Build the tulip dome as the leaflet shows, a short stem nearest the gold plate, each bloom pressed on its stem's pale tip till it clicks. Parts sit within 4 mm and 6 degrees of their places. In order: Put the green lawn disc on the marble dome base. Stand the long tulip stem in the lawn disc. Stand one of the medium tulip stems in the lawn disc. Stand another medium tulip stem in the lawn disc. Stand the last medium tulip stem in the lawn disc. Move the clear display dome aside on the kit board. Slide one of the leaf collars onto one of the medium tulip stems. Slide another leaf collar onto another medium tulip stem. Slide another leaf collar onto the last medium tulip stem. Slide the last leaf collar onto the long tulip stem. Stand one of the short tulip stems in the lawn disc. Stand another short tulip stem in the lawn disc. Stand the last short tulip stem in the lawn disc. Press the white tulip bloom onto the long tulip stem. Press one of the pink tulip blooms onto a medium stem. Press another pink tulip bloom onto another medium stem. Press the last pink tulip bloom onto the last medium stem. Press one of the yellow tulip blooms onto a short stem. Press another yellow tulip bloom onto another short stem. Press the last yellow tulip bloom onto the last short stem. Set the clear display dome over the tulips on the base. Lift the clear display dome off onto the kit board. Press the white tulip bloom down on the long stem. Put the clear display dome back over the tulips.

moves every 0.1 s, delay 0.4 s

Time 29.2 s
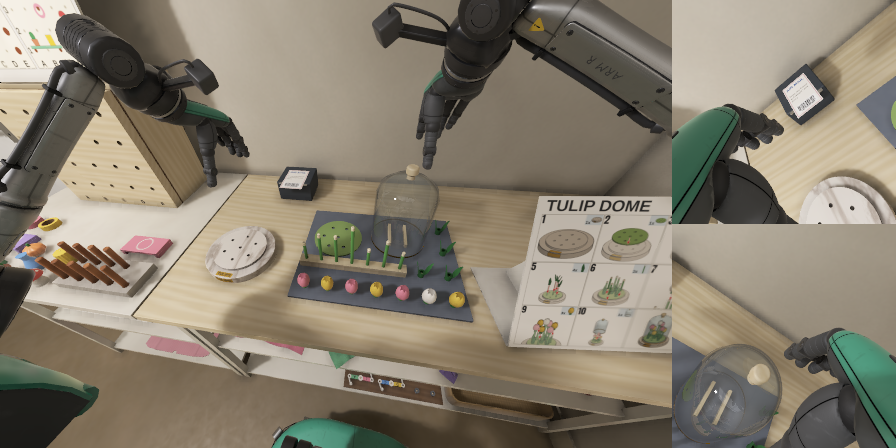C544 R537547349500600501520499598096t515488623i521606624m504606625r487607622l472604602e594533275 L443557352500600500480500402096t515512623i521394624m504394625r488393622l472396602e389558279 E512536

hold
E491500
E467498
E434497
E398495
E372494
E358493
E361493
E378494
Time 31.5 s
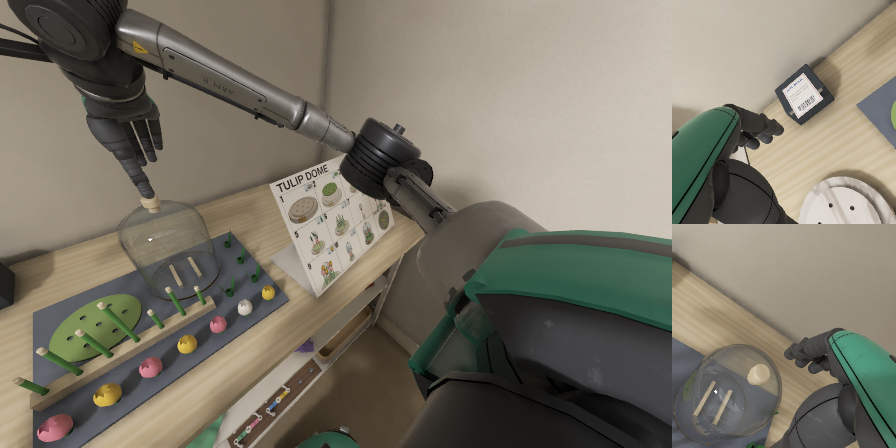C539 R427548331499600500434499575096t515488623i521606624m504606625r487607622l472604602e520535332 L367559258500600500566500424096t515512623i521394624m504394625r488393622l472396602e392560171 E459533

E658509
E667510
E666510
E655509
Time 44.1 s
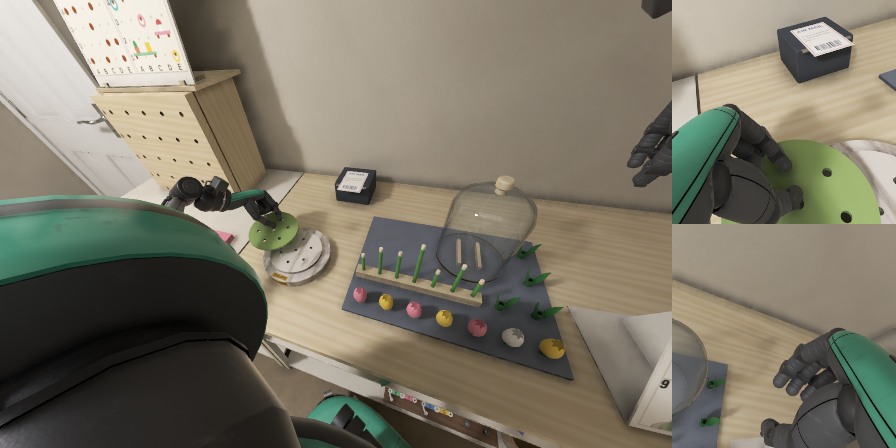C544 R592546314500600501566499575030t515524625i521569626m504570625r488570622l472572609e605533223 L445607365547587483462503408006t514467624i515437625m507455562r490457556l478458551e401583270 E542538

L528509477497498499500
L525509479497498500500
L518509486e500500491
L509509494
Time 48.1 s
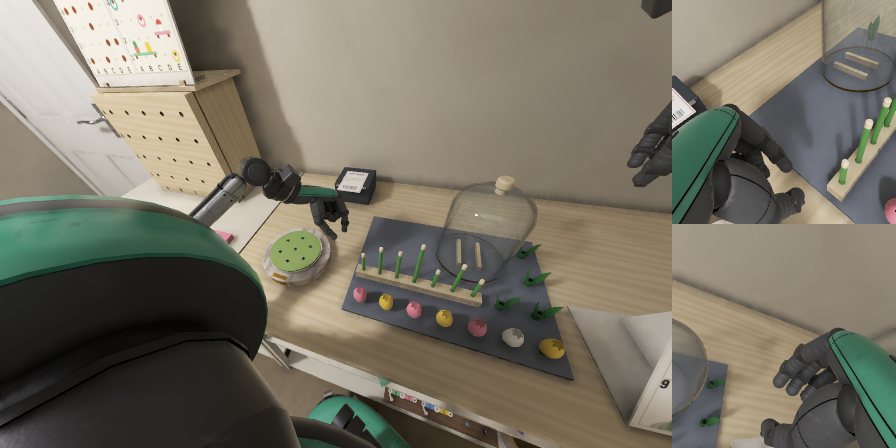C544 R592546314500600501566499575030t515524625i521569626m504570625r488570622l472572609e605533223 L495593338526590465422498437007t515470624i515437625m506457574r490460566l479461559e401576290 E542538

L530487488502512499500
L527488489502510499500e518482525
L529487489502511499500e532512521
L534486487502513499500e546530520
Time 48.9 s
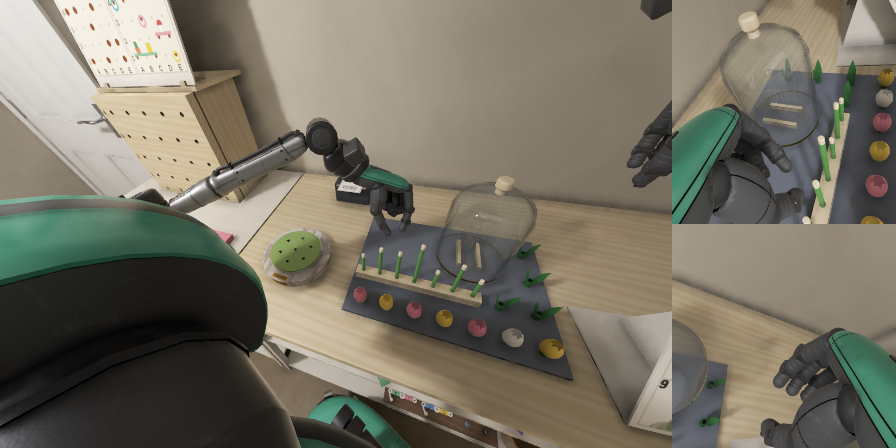C544 R592546314500600501566499575030t515524625i521569626m504570625r488570622l472572609e605533223 L524581326509593465403500474008t515470624i515437625m506457574r490460566l479461559e418563319 E542538

hold
hold
L500500500
hold
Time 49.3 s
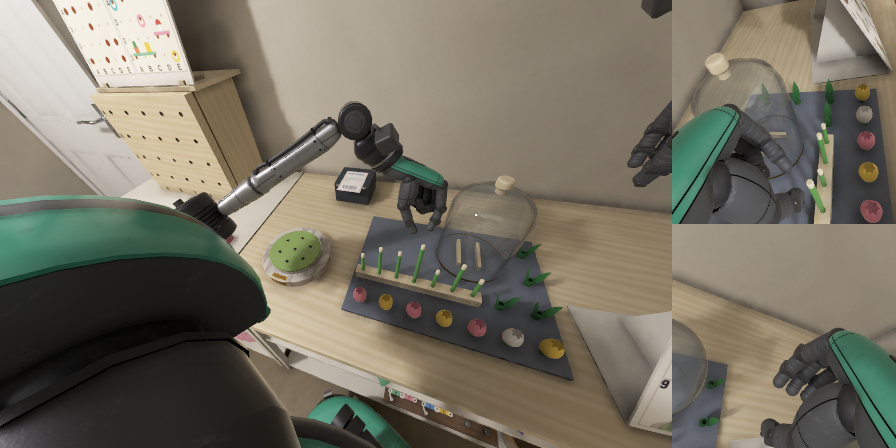C544 R592546314500600501566499575030t515524625i521569626m504570625r488570622l472572609e605533223 L532578323504594466401499486008t515470624i515437625m506457574r490460566l479461559e430568324 E542538

L500506498
L500513496
L500519494
L501521493500499499500
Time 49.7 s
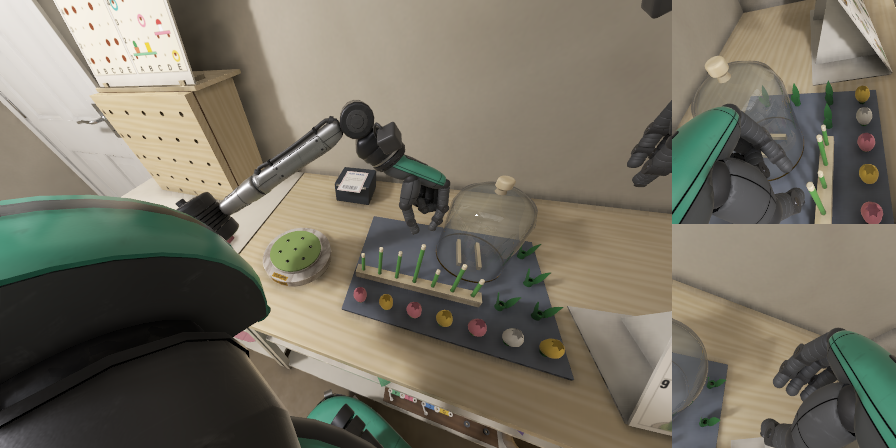C544 R592546314500600501566499575030t515524625i521569626m504570625r488570622l472572609e605533222 L532578323505594466401500486008t515470624i515437625m506457574r490460566l479461559e430568324 E542538

L501519494
L501515494
L500508496
L500504498
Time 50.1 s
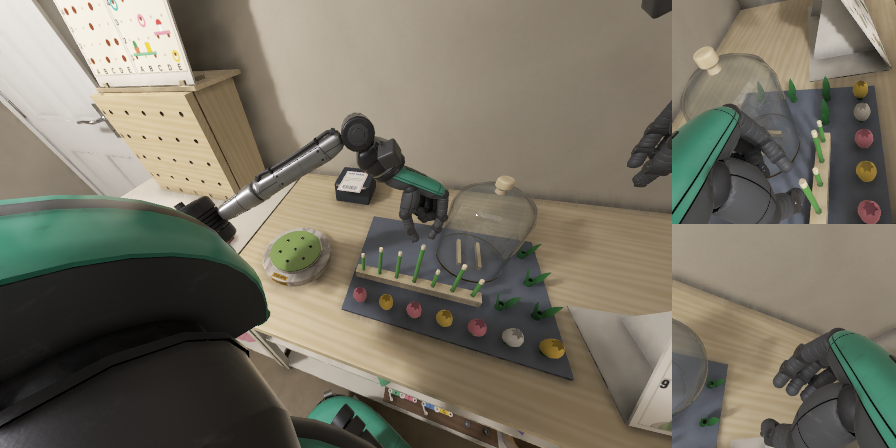C544 R592546314500600501566499575030t515524625i521569626m504570625r488570622l472572609e605533222 L532584321505594466401500485008t515470624i515437625m506457574r490460566l479461559e428570322 E542538

hold
Lt500497500i500502500
Lt500495500i501505500
Lt500495500
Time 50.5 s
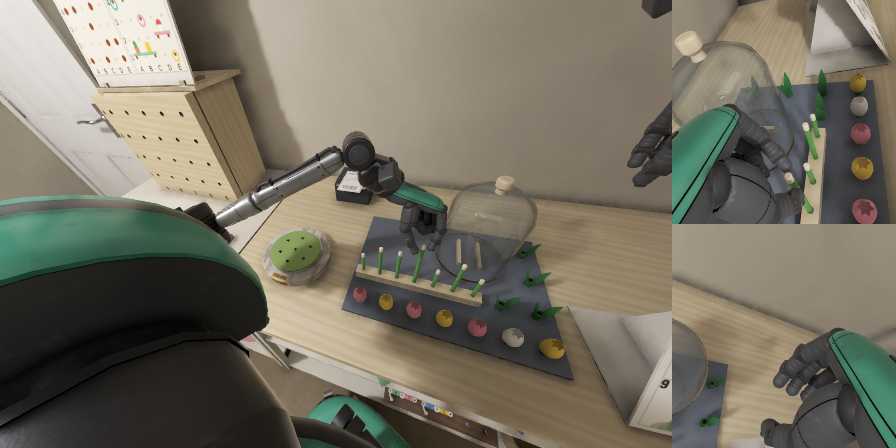C544 R592546314500600501566499575030t515524625i521569626m504570625r488570622l472572609e605533223 L532588319506594466401501485008t515470624i515437625m506457574r490460566l479461559e426571320 E542538

Lt500495500i501505500
Lt500496500i500505500
Lt500496500i500505500
Lt500498499i500503499
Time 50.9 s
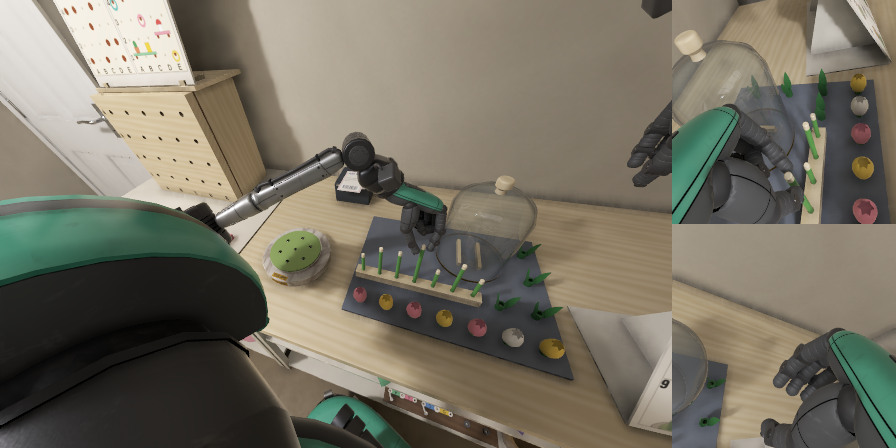C544 R592546314500600501566499575030t515524625i521569626m504570625r488570622l472572609e605533222 L532589319506594466401501485002t515466624i516441626m506457574r490460566l479461559e426571320 E542538

Lt500492497i501508497m500500498r500499499l500500499
Lt501486494i502513494m500500497r500500497l501500497
Lt502484494i503514494m500500497
Li503515494m500500497r500500497
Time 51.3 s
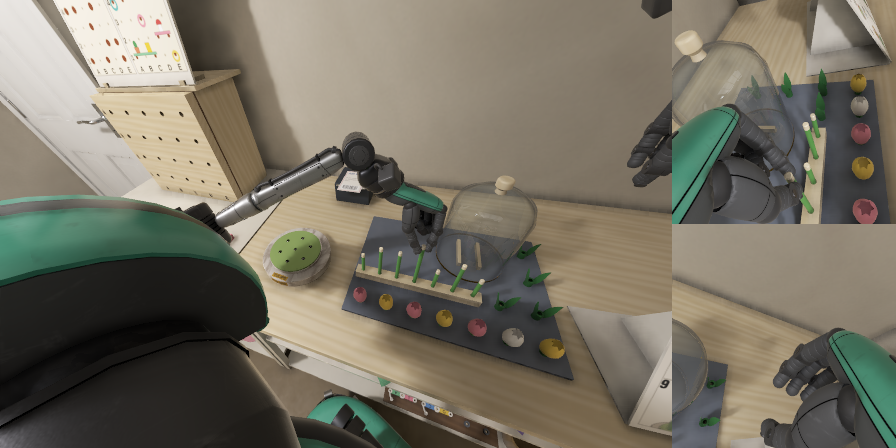C544 R592546314500600501566499575030t515524625i521569626m504570625r488570622l472572609e605533223 L532588319506594466401501485000t515464625i516444626m506457574r490460566l479461559e426571321 E542538

Lm500500497r500500497l500500498
Lm500500497l500500498
Lm500500497r500500497l500500498
Lm500500497r500500497l500499498
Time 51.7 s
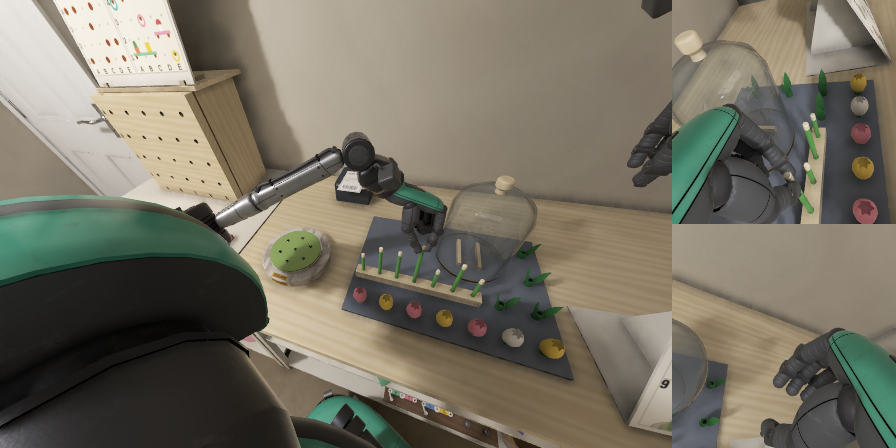C544 R592546314500600501566499575030t515524625i521569626m504570625r488570622l472572609e605533222 L532589319506594466401501485000t515462624i517445625m506456571r491460563l479461557e426571320 E542538

hold
L500494500t503485495m500500497r499499498l500499498
L500484500
L499476499
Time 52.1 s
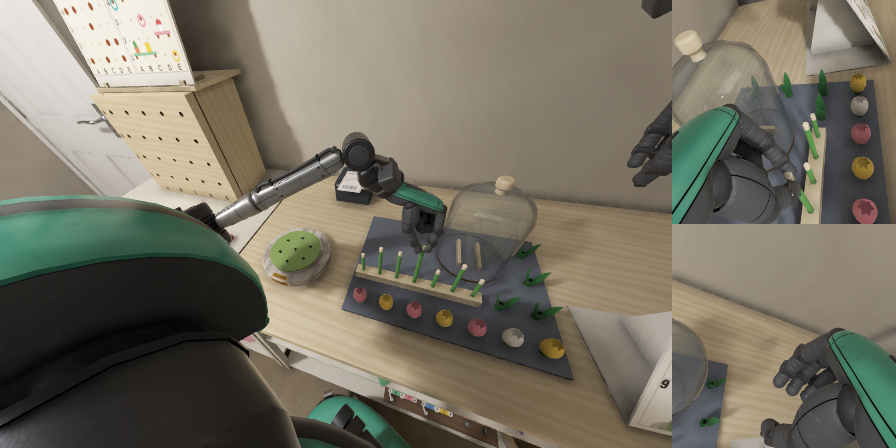C544 R592546314500600501566499575030t515524625i521569626m504570625r488570622l472572609e605533222 L532589319506594466401501485000t515462624i518445625m506456567r491460560l479460554e426571320 E542538

L497473498m500499498r500499499l500499499
L488476495500499500500
L472481490499497500500
L461487487499495500500t503485495r500499499l500499499
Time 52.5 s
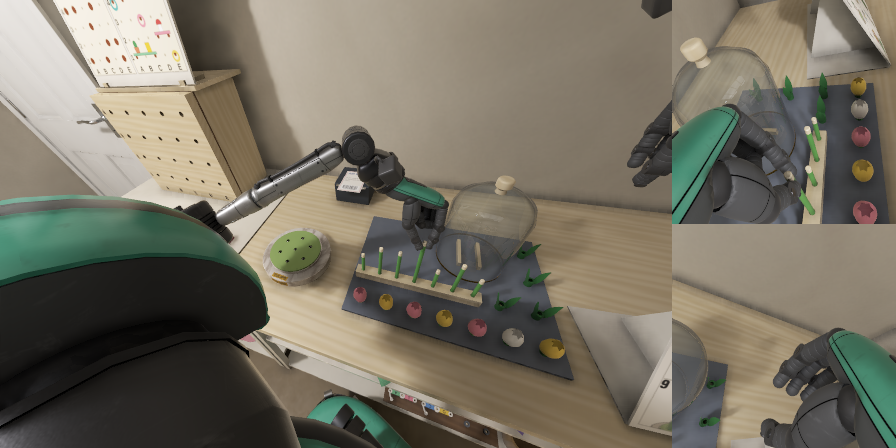C544 R592546314500600501566499575030t515524625i521569626m504570625r488570622l472572609e605533222 L532584319506594466401501485000t515462624i518445625m506456564r490459558l478459552e428569322 E542538

L462491489500496500500
L468494492500497500500e465482480
L471495496500498501500e480512477
L465496501499496501500e490539469
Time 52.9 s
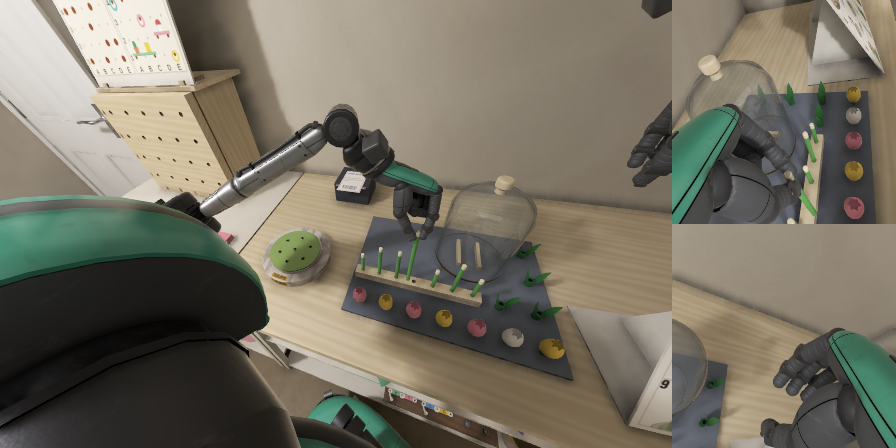C545 R592547314500600501566500575030t515524625i521569626m504570625r488570622l472572609e605533222 L523576316507594466402501481000t515462624i518445625m506455563r490458557l478458552e417562320 E542538

L453497507499495500500e492549458
L443499513499493500500e490544452
L440499518500493501500t504486495r500499499e489530455
L441501522500494501500e493521462
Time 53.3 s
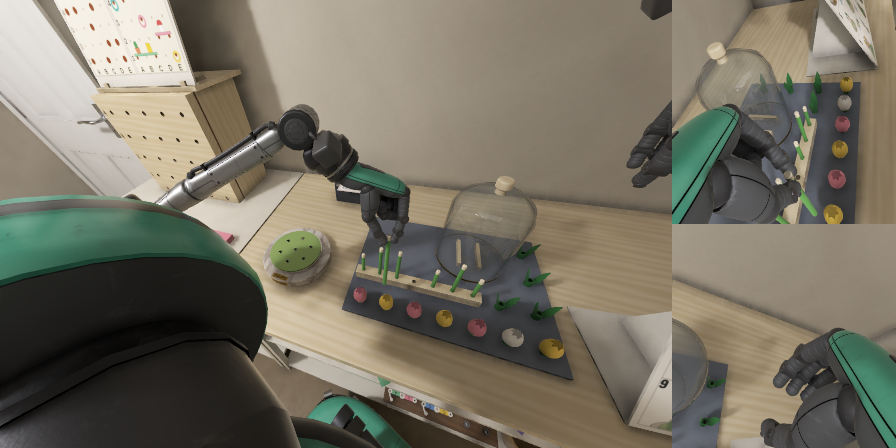C544 R592547314500600501566499575030t515524625i521569626m504570625r488570622l472572609e605533222 L510574314509594467403501476000t515462624i518445625m506455563r490458556l478458551e407564310 E542538

L443502525500494501500
L446504529500494501500
L449507533499493502500
L455510539499493501500e493495493
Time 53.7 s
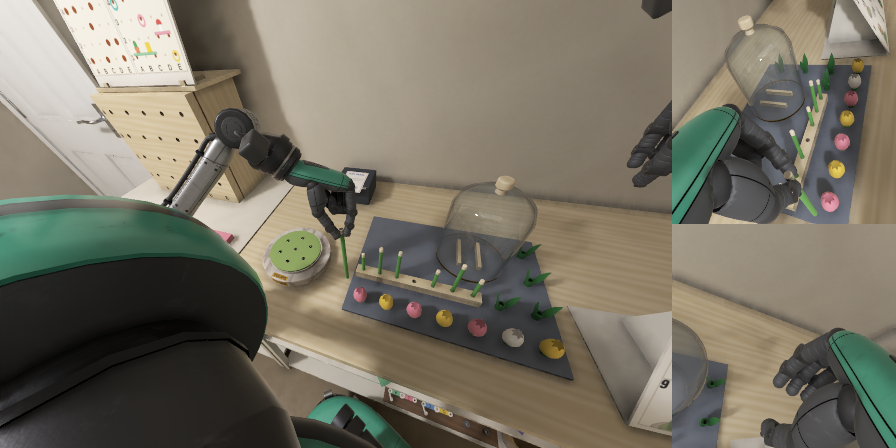C544 R592546314500600501566499575030t515524625i521569626m504570625r488570622l472572609e605533223 L488573321513594468406502467000t516462624i518445625m506455563r490457556l478458551e404578292 E542538

L463514544500493501500
L472515543500495501500
L481513535500496501500
L489509522
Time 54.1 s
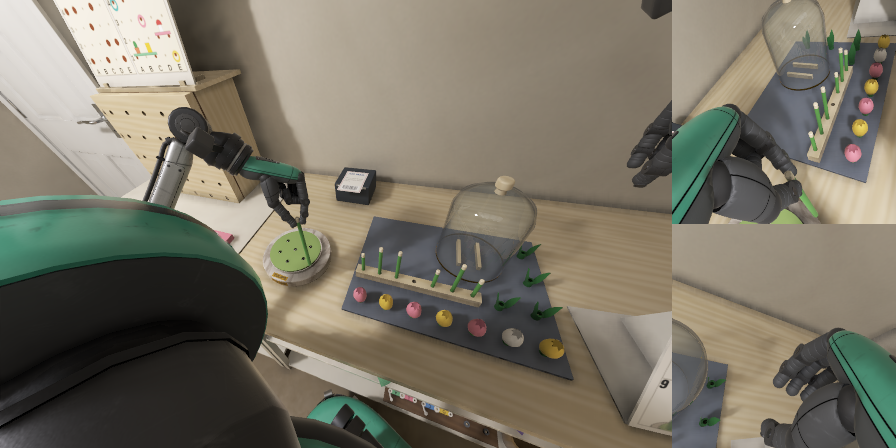C544 R592547314500600501566499575030t515524625i521569626m504570625r488570622l472572609e605533223 L468575333515594468409501458000t516462624i518445625m506455563r490457555l478458551e403581285 E542538

L496504510501498500500
hold
hold
hold
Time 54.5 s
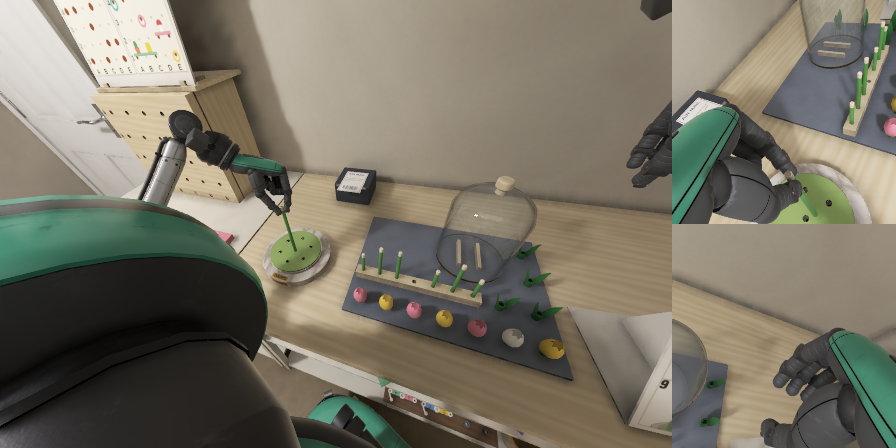C544 R592547314500600501566499575030t515524625i521569626m504570625r488570622l472572609e605533222 L459580347517594469412500453000t516462624i518445625m506455563r490457555l478458551e402579287 E542538

hold
L499502502
L499503503
L499504503
L500504502
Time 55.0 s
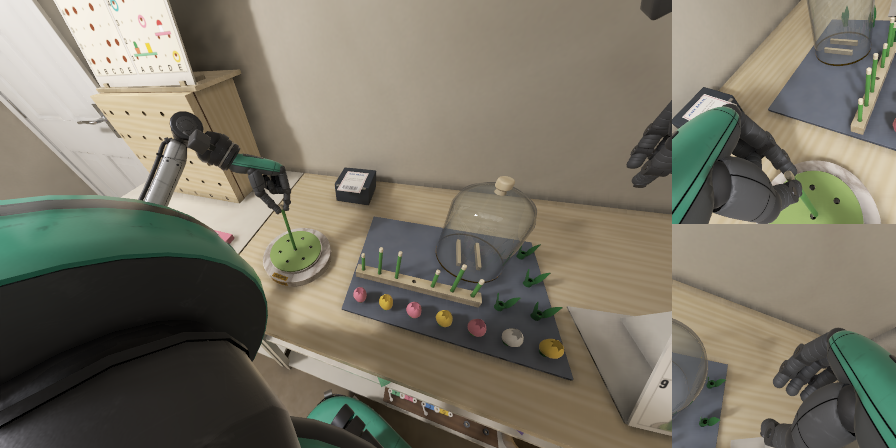C544 R592547314500600501566499575030t515524625i521569626m504570625r488570622l472572609e605533223 L459581348517594470412500452000t516462624i518445625m506455563r490457555l478458551e402579287 E542538

L500504501
L500503500
L499503500t504485495
L500503500
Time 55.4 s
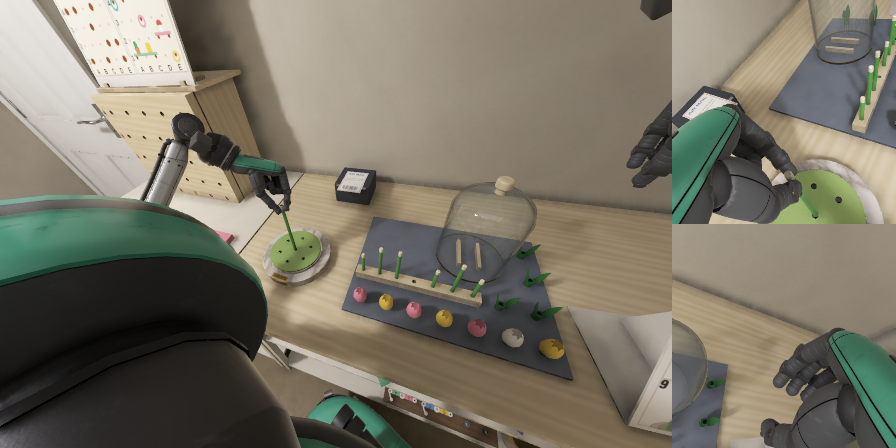C544 R592547314500600501566499575030t515524625i521569626m504570625r488570622l472572609e605533223 L459582349517594470412500452000t516462624i518445625m506455563r490457555l478458551e402579287 E542538

L500503500
L500503500
L500503498501500500500
L500500500500500500500
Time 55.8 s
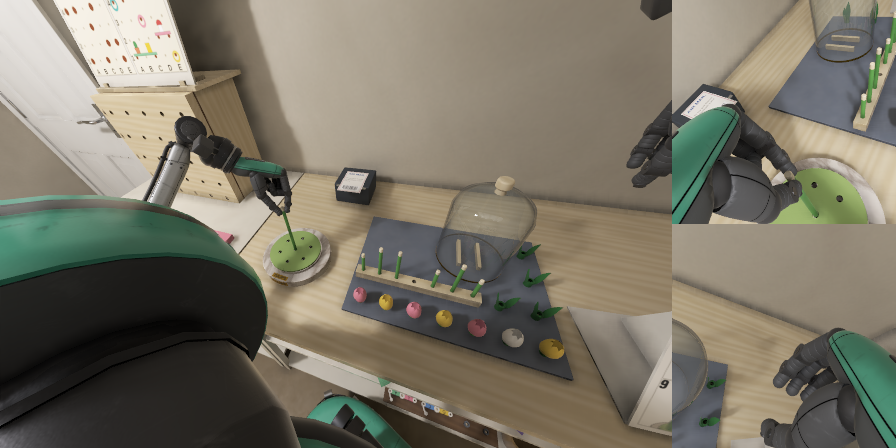C544 R592547314500600501566499575030t515524625i521569626m504570625r488570622l472572609e605533223 L459583349517594470412500452000t516462624i518445625m506455563r490457555l478458551e402579287 E542538

hold
hold
hold
hold
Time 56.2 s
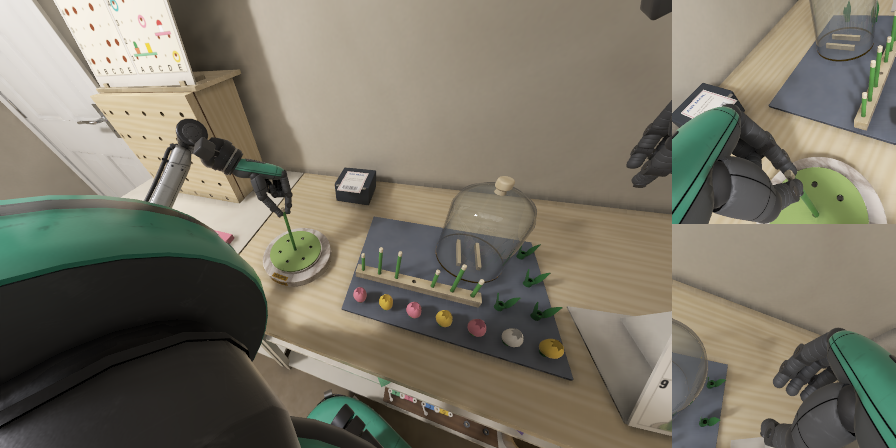C544 R592547314500600501566499575030t515524625i521569626m504570625r488570622l472572609e605533223 L459584349517594471412501452000t517462624i518445625m506455563r490457555l478458551e402580286 E542538

hold
L500500500
L501499501
L501498501
L501500501
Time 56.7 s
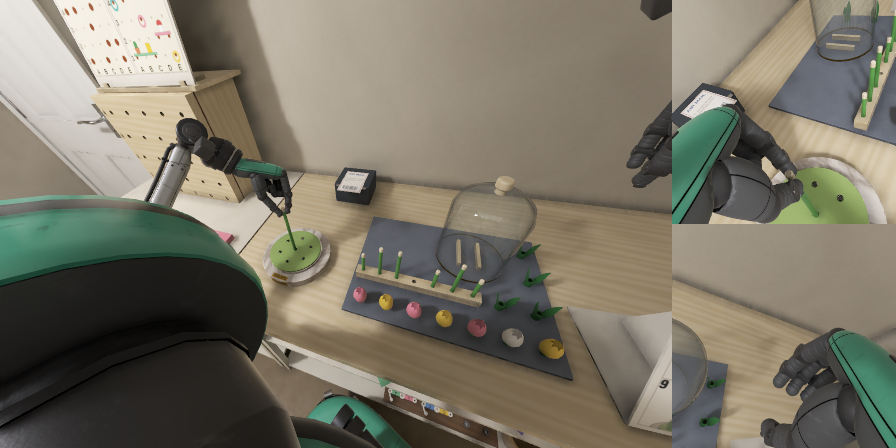C544 R592547314500600501566499575030t515524625i521569626m504570625r488570622l472572609e605533223 L459584349517594470412501452000t517462624i518445625m506455563r490457555l478458551e402580287 E542538

L500502500
L500503500
L500503500
L500503500
L500504499
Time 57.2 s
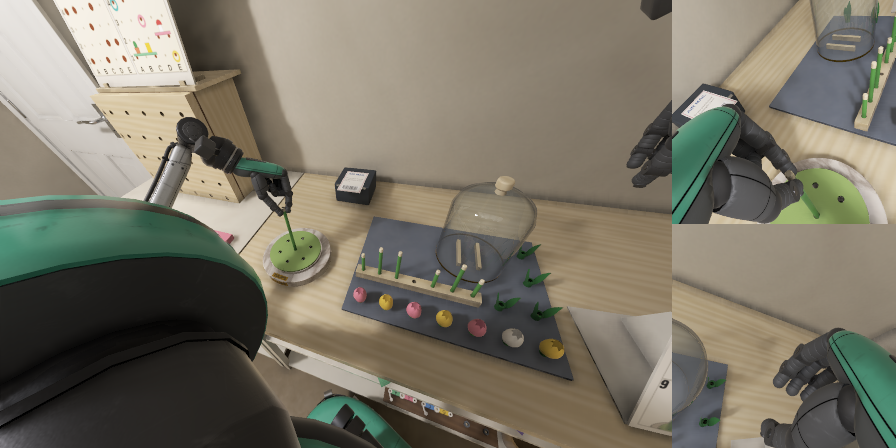C544 R592547314500600501566499575030t515524625i521569626m504570625r488570622l472572609e605533222 L459584349517594470412501452000t517462624i518445625m506455563r490457555l478458551e402579287 E542538

L500504498501500500500
L500503497502500500500
L499502496503500499500
L498503496503500499500
